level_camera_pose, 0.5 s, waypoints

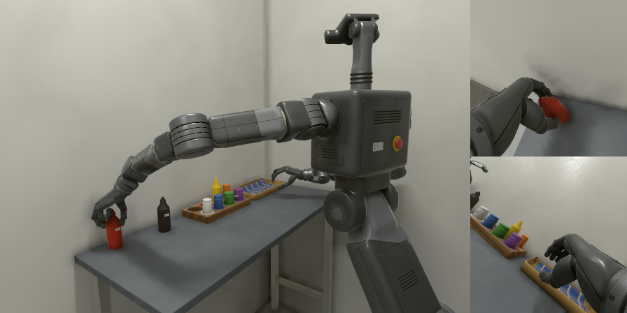R 199 355 1387, -75 64 18, -62 -77 13, 31, tips 15 24 124, 21 70 125, 4 70 125, -12 71 122, -28 73 109. L -422 360 919, -2 99 17, 100 0 8, 41, tips 15 -17 124, 23 -74 125, 6 -74 125, -10 -41 57, -21 -40 52. Base. Camera 448, 0 16 99, 100 3 0
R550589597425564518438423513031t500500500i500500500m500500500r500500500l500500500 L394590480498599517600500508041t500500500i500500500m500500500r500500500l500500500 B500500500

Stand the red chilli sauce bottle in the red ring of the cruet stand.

Rm500501500 L402574480500599516600500500027t500489499i499506499m500505498r500499499
